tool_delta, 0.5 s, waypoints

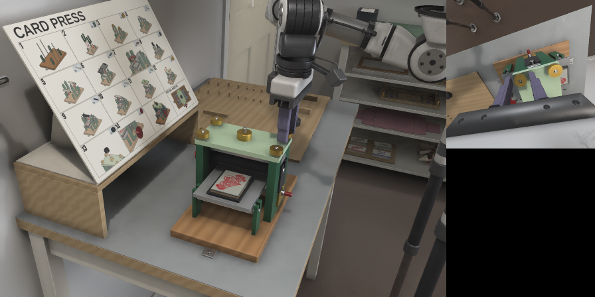R 138 365 738, 0 100 1, -45 1 -90, 35. Base. Camera 550, 2 48 88, 100 -4 0

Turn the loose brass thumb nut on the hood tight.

R500500500500500371500 B500500500
